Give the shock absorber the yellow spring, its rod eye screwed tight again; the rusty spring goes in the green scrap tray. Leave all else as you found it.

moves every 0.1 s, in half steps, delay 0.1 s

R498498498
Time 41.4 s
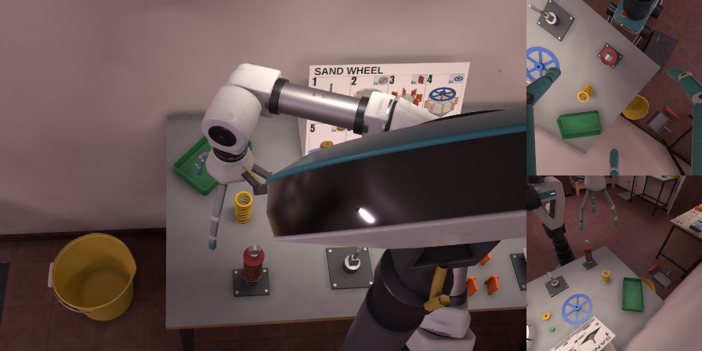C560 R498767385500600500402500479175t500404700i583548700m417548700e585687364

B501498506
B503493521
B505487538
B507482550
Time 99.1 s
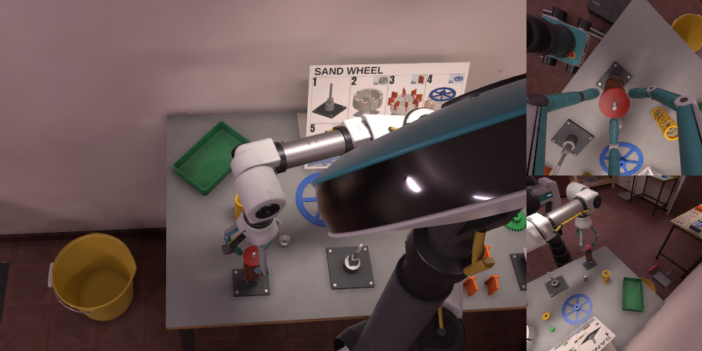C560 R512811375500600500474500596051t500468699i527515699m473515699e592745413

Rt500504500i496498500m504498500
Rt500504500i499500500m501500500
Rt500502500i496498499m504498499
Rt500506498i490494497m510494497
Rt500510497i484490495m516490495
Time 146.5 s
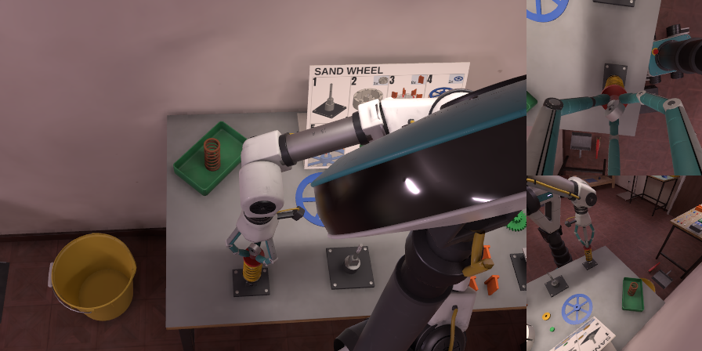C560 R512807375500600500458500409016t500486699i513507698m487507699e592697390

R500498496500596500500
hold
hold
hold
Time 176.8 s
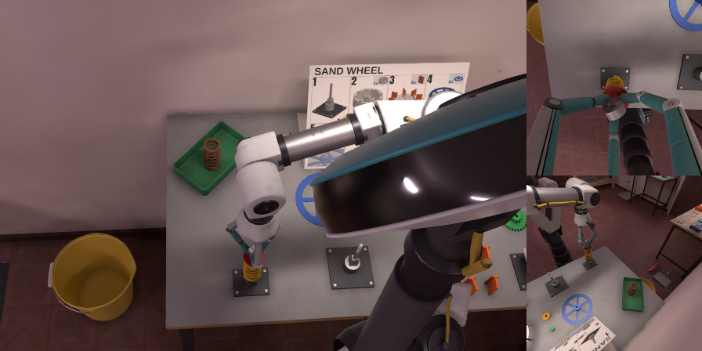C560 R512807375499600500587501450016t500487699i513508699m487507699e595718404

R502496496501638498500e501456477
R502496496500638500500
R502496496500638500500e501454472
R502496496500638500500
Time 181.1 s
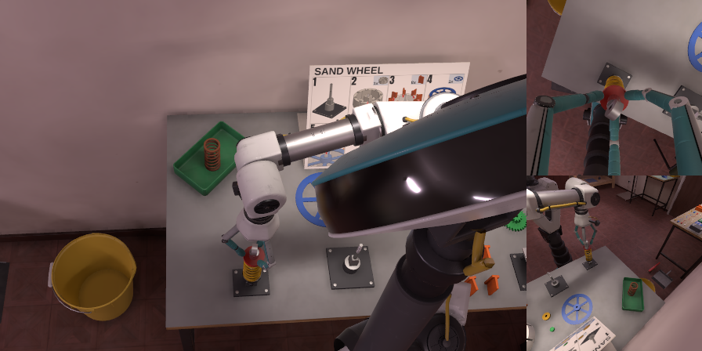C560 R512807375500600500599500513037t500475700i521512700m479513700e595722406

R499498497500362500500e502532512
R499498497500362500500
R499498497502362501500
R500498496502362501500e500534511
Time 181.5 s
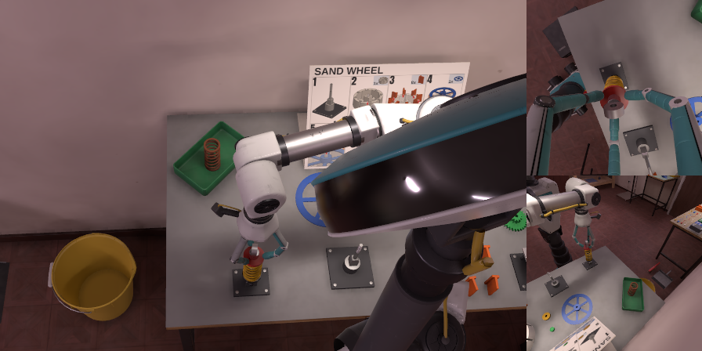C560 R512807375500600499560501580037t500475700i521512700m479513700e594728408

R499498497500362500500
R500498496500360500500e501532509
R499498497500360500500
R499498497500362500500
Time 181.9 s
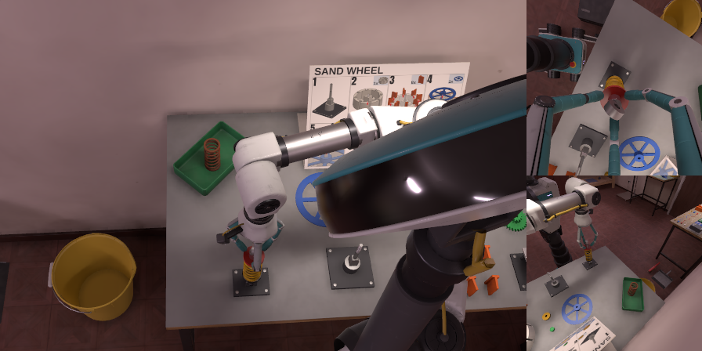C560 R512807375500600500495500600037t500475700i521512700m479513700e594733410

R499498497500362500500e501528507
R499498497500362500500
R499498497502366501500
R499488497502394501500
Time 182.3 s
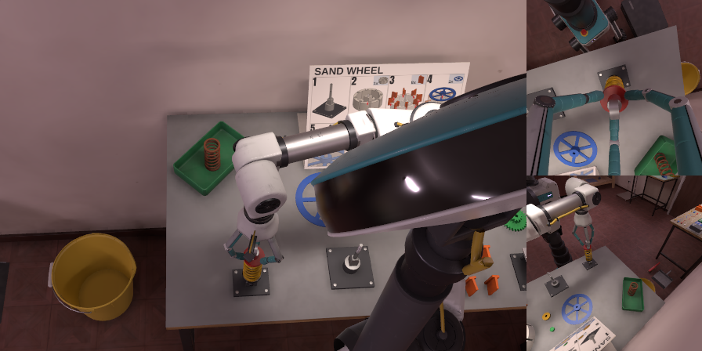C560 R512807375500600499419500559037t500475700i521512700m479513700e593738411

R497478497503424499500
R497472497501448498500e501490498
R497470497501462498500e501490498
R497478497500476500500e503492497
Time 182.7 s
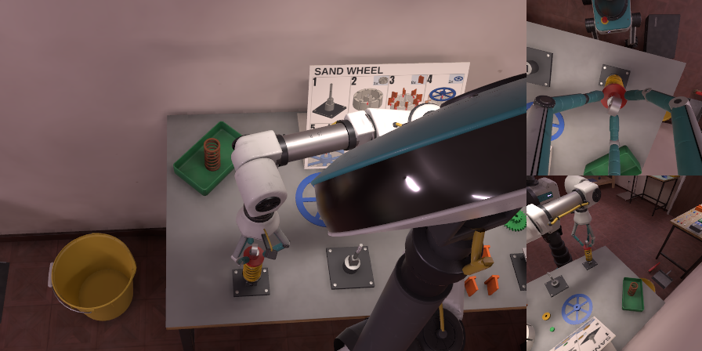C560 R512804375500600500402500517037t500475700i521512700m479513700e592739412

hold
hold
hold
hold
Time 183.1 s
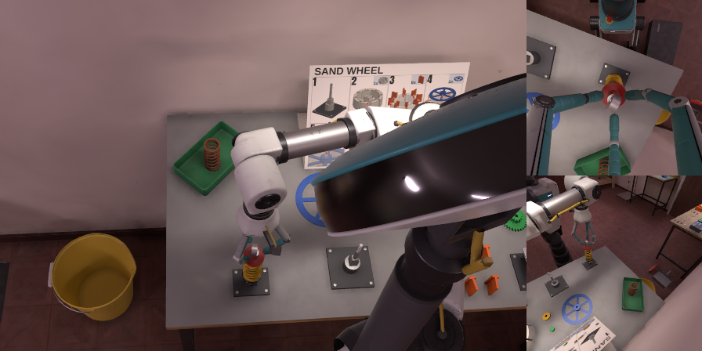C560 R512802375500600500400500510037t500475700i521512700m479513700e592738411

hold
hold
R499500497
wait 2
Rt500505500i495497500m504497500
hold
Rt500505500i495497500m504497500
Rt500505500i495497500m504498500
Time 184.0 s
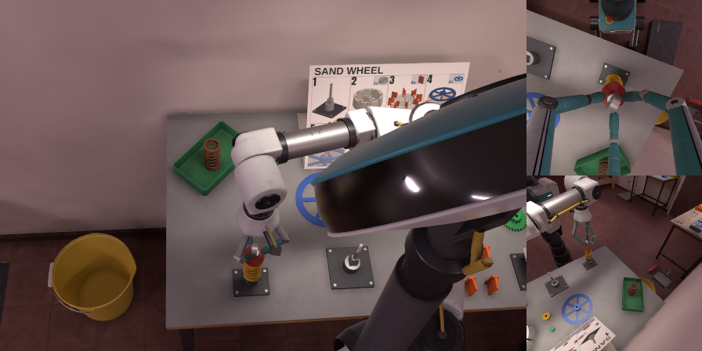C560 R512802375500600500400500510028t500480700i517510700m482510699e592738411

Rt500505500i495497500m504498500
Rt500505500i499500499m505498500
Rt500505500i500500499m500500499
Rt500505500m499500499
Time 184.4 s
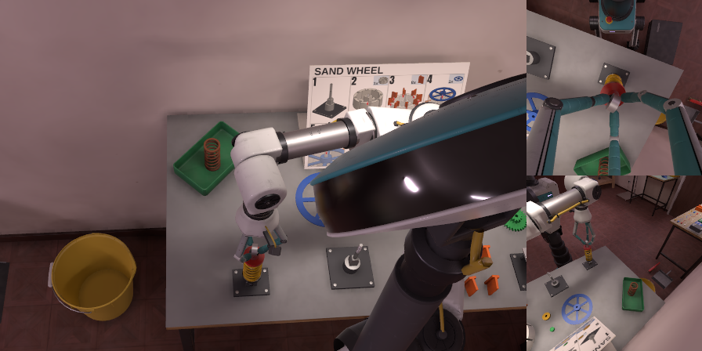C560 R512802375500600500400500510021t500486700i515510700m485509700e592738411

Rt500505500
Rt500501499i498498499m502498499
Rt500516493i478486491m523486491
Rt500532484i459475477m542475478
Rt500543476i450469466m550469466
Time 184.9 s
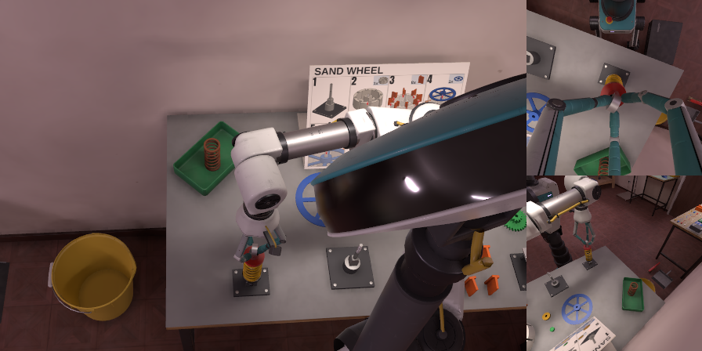C560 R512802375500600500400500510014t500490699i512509699m487509698e592738411

Rt500541477i459471470m541471470
R502496496t500542477i459470470m541470470
Rt500541478
R502496496500510500500
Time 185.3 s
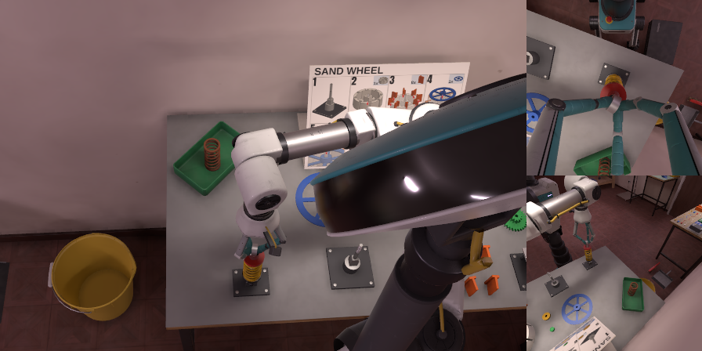C560 R512803375500600500400500510003t500493697i501507695m498508695e592738411

R502496496501528498500
R502496496501554498500
R502496496499578497500
R502496496498602499500e511480494
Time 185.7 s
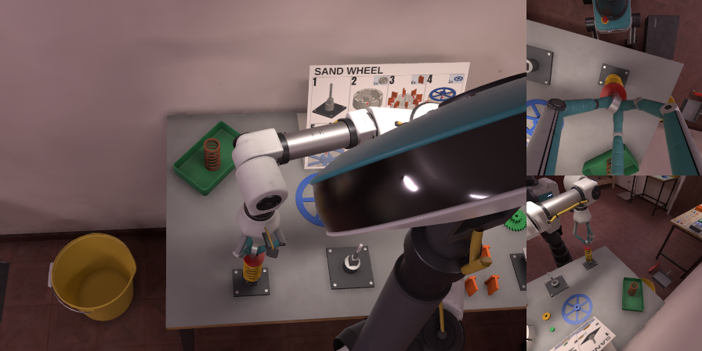C560 R512803375499600500403499523003t500493697i501508695m498508696e593738411

R502496496498622499500
R502496496499636497500
R502496496499644497500e510470491
R500496496499646497500
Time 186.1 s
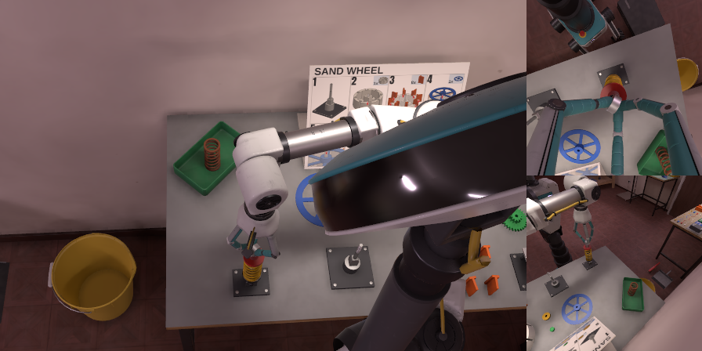C560 R512803375499600500428499570003t500493697i501508695m498508696e594734410

R500496496500646500500e512462487
R500496496500646500500
R500496496500646500500
R500496496498646499500e512468487
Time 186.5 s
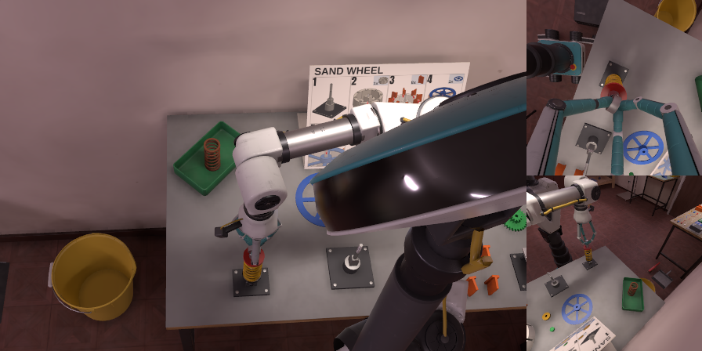C560 R512803375500600501513499599003t500493697i501508695m498508696e594728408

R500494496497646501500
R500494496499646502500
R498494495499646502500e511464483
R498494495500644500500
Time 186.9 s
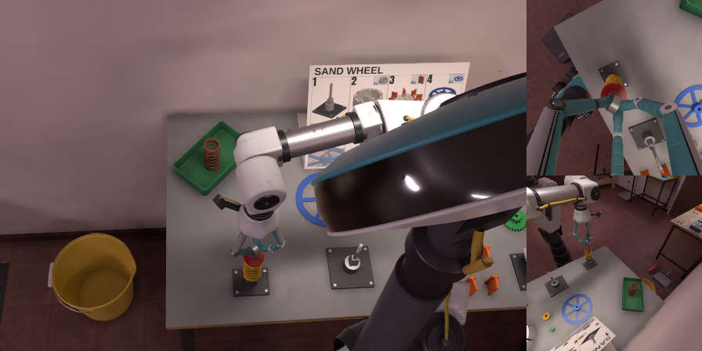C560 R513803375500600500582500557003t500493697i501508695m498508696e595722406

R497494497500644500500e511456479
R497494497500646500500
R497494497501646503500
R497494497501646503500
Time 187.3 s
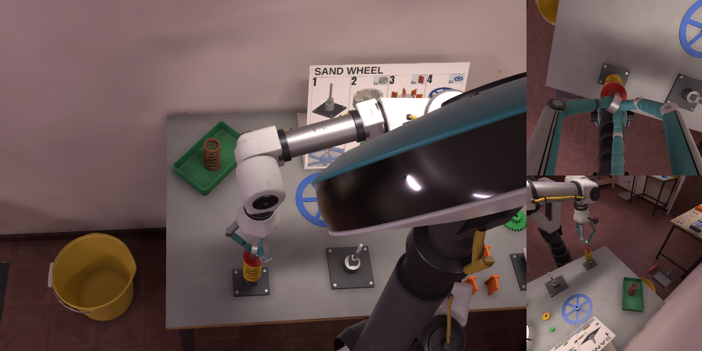C560 R513803375501600499597499477003t500493697i501508695m498508696e595715402

R499494497502646501500e509456473
R498494499502646501500
R498494499502646501500
R498494499502640501500e504452465
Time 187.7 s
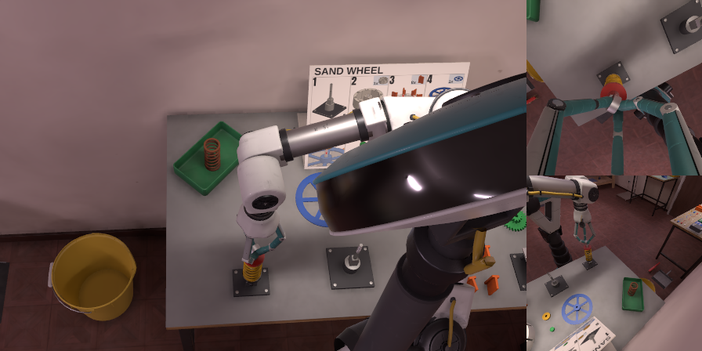C560 R513803375500600499557499418003t500493697i501508695m498508696e595708398

R498494499502628501500
R500494500503614499500
R500494500503602499500
R503494499501590498500
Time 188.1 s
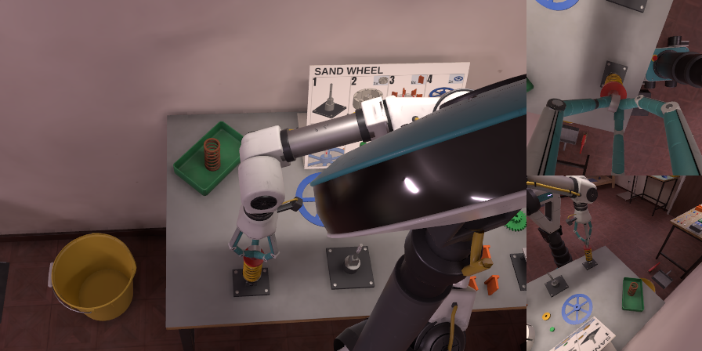C560 R512803375500600499476499403004t500492697i504508695m501508696e594701393

R503494499501578498500
R505496498501560498500
Rt500542477i455471471
hold
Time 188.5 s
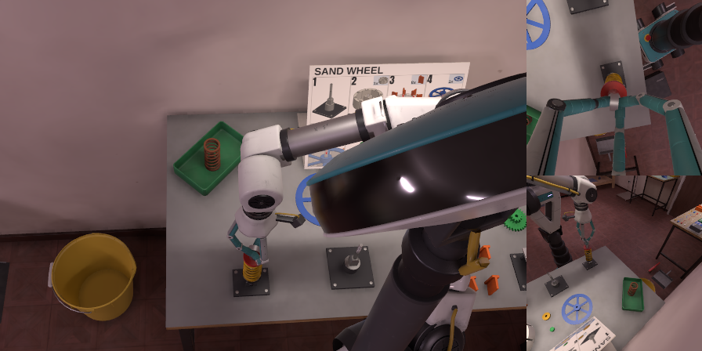C560 R512803375500600499436499423006t500492698i507507695m505508696e594696389

R506496496501508498500
hold
hold
hold
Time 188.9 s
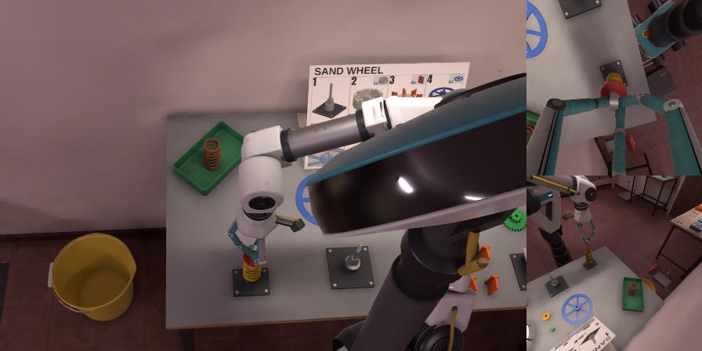C560 R512803375499600500431500428006t500492698i508507695m506508695e594696389

Rt500533484i464478481m526478479
Rt500511495i487492495m509492494
Rt500499500i500500501m499500500
Rt500498500i501500501m498500500
Rt500497500m497500500
Rt500498500i500501500m498499500
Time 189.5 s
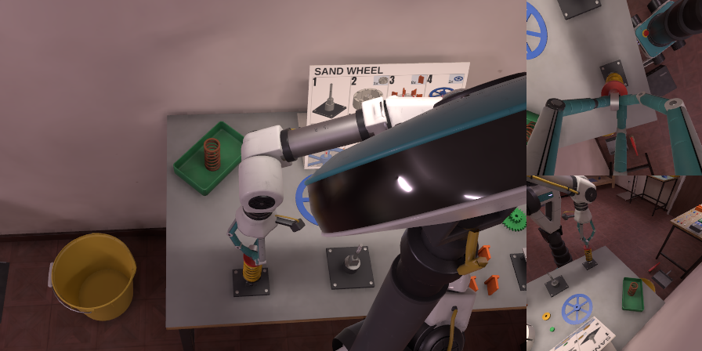C560 R512803376499600500430500428010t500490698i511507696m505511696e594695388

Rt500494500i504503500m492500500
Rt500487501i512507502m482505502
Rt500478501i518510503m472505503
Rt500481501i520510503m465507503
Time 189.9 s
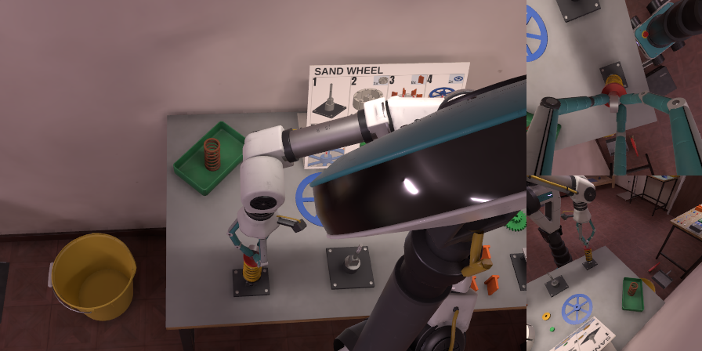C560 R513802375500600500430500429022t500482698i516510697m497514696e594695388

Rt500490500i512506501m472504501
Ri505502500m492501500
R499494497i499500500m503499500
R499480497i498499500m506498500e509492493
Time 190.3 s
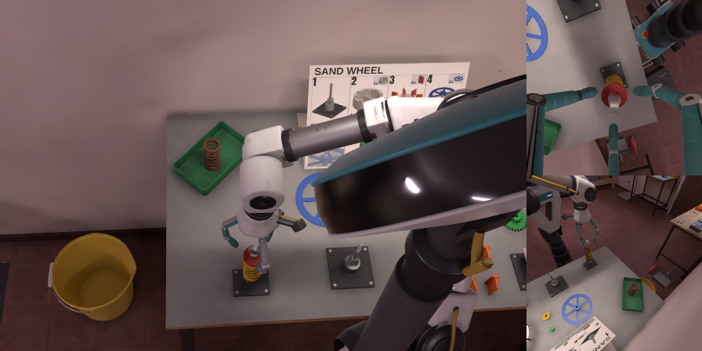C560 R513802375500600500430500428067t500464699i534520699m462520699e594695388

R500458496i498499500
R501424492m502499500
R502398484
R509386467e542488482
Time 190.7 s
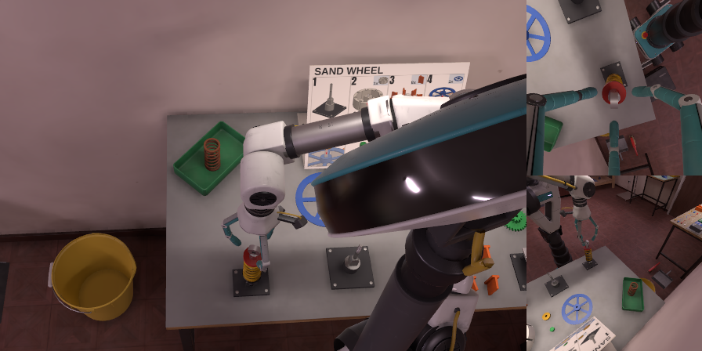C560 R513797375500600500430500428061t500464699i532519699m468518699e595693386

R518390451e542490482
R518412449
R515436457
R509464471
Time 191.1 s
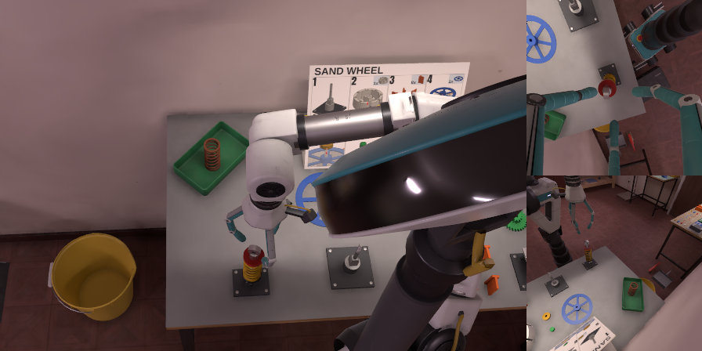C560 R515779369500600500430500428061t500464699i532519699m469518699e601690382

hold
R500494494
hold
hold
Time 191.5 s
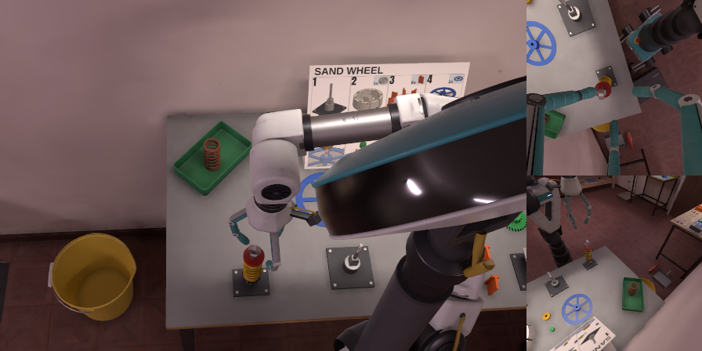C560 R516775366500600500430500428061t500464699i532519699m469518699e603689380

hold
hold
hold
hold
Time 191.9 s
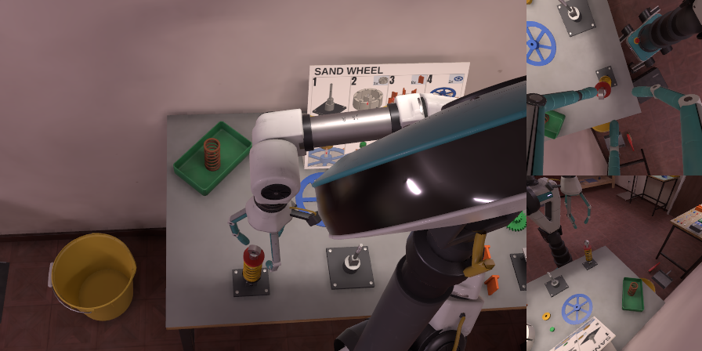C560 R516775366500600500430500428061t500464699i532519699m469518699e603689380

hold
hold
hold
hold
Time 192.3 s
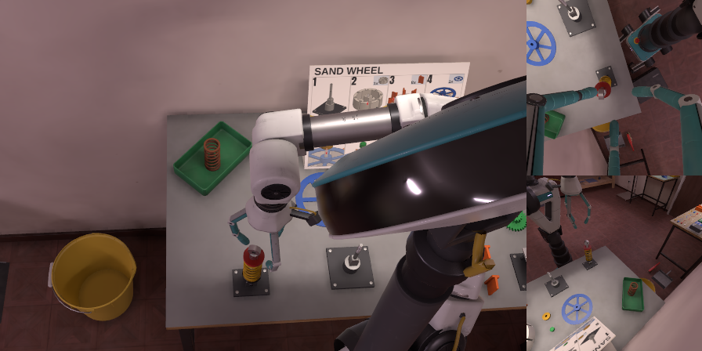C560 R516775366500600500430500428061t500464699i532519699m469518699e603689380

done
